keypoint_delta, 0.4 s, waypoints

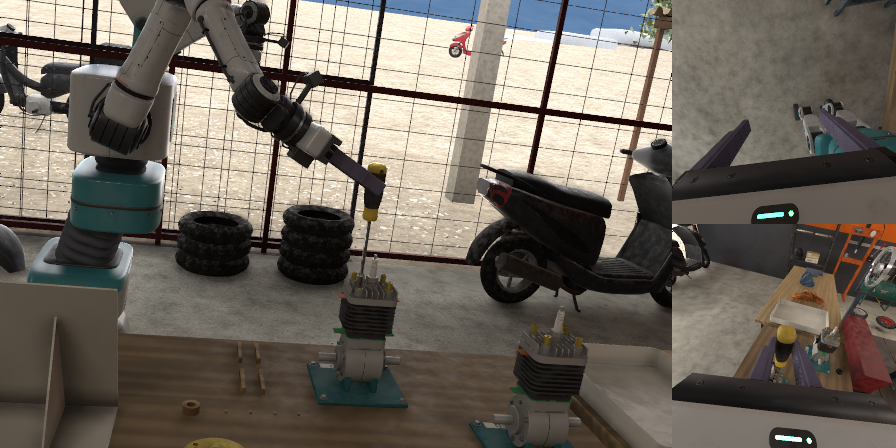R 97 236 1271, 82 49 30, 35 -1 -94, 29. L -220 222 2009, 0 100 0, 17 0 -98, 128. Base. Camera 638, 3 24 97, 99 -14 0

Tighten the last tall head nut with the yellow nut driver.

R497500524522499449498501463 L500500499500500501500500501 B500500500
